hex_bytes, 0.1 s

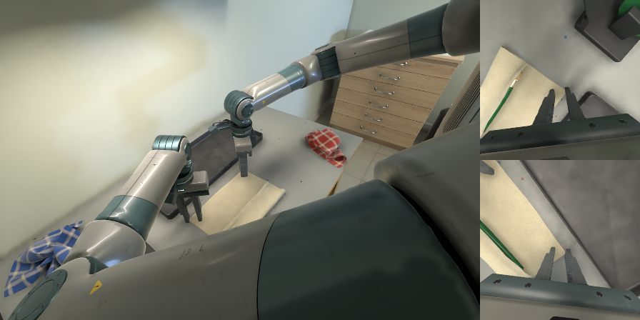R -16 585 587, 0 100 0, -11 0 99, 26. L -169 585 396, 0 100 0, -99 0 -11, 26. Base. Camera 1378, -3 67 74, 100 5 0

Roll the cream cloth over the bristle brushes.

7FE7FC80B800800800CC97FE800806800800800CB6800800800
